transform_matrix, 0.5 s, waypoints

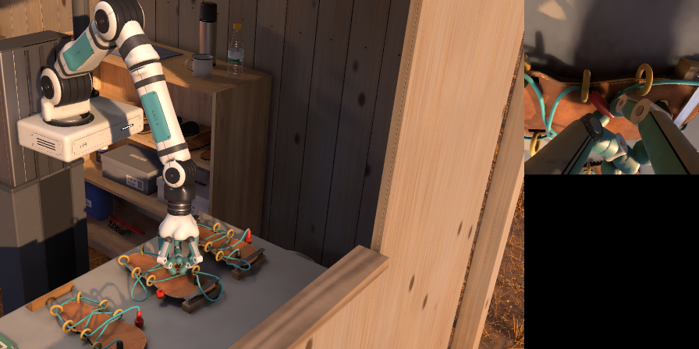R 585 -152 51, 12 -18 -98, 65 -73 22, 37, tips 0 25 108, 9 -2 147, 16 22 108, -16 22 108, -10 -3 148. Base. Camera 1419 -1240 975, -44 79 -43, 85 51 7
matrix: 0.753 0.646 0.125 0.585 0.657 -0.732 -0.179 -0.152 -0.024 0.217 -0.976 0.051; gripper: 0.037; thumb: 0.000 0.025 0.108; index: 0.009 -0.002 0.147; middle: 0.016 0.022 0.108; ring: -0.016 0.022 0.108; little: -0.010 -0.003 0.148
base: 0.000 0.000 0.000

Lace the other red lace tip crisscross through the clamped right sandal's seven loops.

matrix: 0.845 0.519 0.128 0.592 0.534 -0.828 -0.169 -0.169 0.018 0.212 -0.977 0.055; index: 0.001 -0.002 0.143; middle: 0.016 0.021 0.108; ring: -0.016 0.021 0.108; little: -0.003 -0.003 0.145
